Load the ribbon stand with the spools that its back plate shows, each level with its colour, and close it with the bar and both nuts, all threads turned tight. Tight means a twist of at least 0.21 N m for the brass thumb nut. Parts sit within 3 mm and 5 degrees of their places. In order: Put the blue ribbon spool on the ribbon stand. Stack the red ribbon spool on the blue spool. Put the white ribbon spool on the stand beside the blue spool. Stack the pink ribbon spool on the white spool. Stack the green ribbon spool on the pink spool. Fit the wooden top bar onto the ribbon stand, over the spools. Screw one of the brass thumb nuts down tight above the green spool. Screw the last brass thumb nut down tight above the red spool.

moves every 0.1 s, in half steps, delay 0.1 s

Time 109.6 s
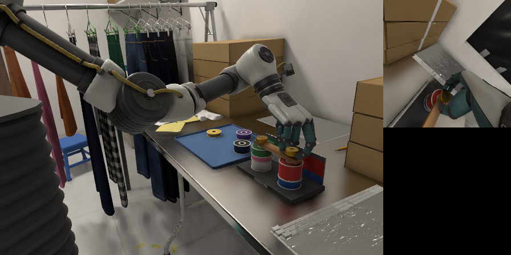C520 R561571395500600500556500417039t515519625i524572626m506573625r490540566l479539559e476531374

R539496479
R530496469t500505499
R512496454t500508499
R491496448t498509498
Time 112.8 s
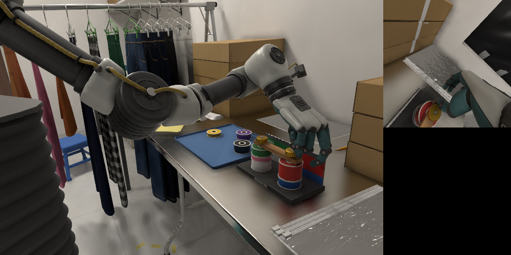C520 R560571386501600500556500417027t517531623i524572626m506573625r490540566l479539559e477532365

R484500547t494491501
R493500549t499487502
R499500536t504488502
R502498518t506494501
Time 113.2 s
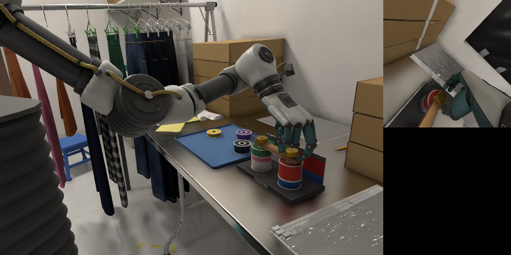C520 R558571396500600500556500417039t512519624i524572626m506573625r490540566l479539559e475532373

Rt504500500
R496494501t503503500
Rt501503500
R496496499
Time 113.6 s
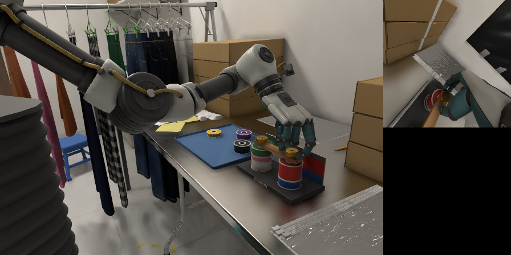C520 R559571396500600500556500417037t515521624i524572626m506573625r490540566l479539559e475532374

hold
hold
hold
R516496493
R534496487
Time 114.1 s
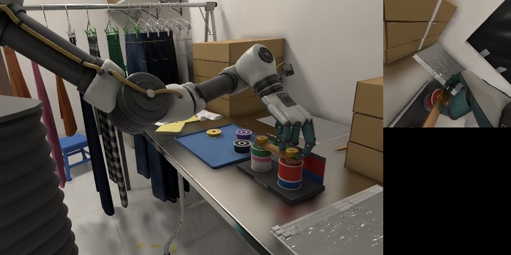C520 R560571396500600500556500417036t515521624i524572626m506573625r490540566l479539559e476532374

R539494477
R530496469
R513496456t500508499
R490494451t497509499
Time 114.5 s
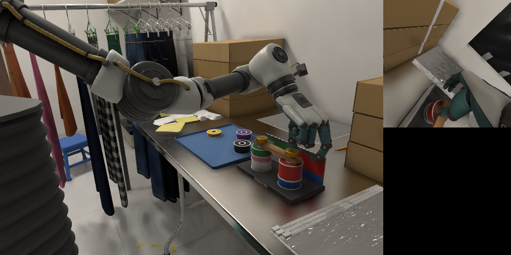C520 R567571390500600500556500417040t522518625i524572626m506573625r490540566l479539559e479528374

R465494463t494509499
R449496487t490505500
R452498516t492499500
R471498535t496497500
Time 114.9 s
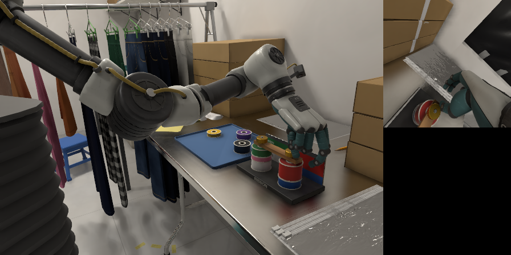C520 R559571388500600500556500417031t512527624i524572626m506573625r490540566l479539559e476532364

R494496540t499495500
R509496535t502495501
R525496524t506494501
R532496508t509498501
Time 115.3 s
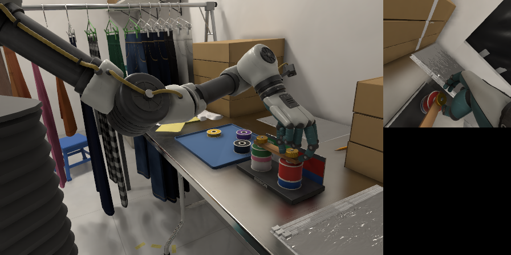C520 R560571394500600500557500418039t508518624i524572626m506573625r490540566l479539559e476531373

R536496488t510502501
R531496471t508506500
R513494456t504508500
R492494450t500507499
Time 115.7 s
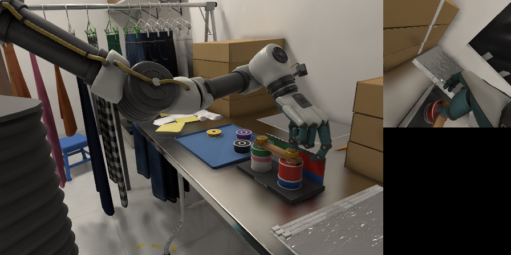C520 R566571391500600500556500417039t522519625i524572626m506573625r490540566l479539559e479528374

R467494464t496506499
R452496488t493502500
R454498515t491498500
R469498533t492493501
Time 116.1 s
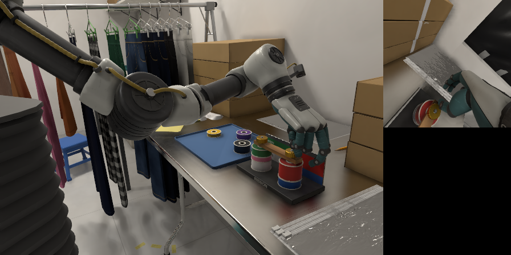C520 R560571387500600500556500417026t517532623i524572626m506573625r490540566l479539559e477532364

R485498545t495489502
R496498546t499487502
R501498535t503488502
R501498516t503496500
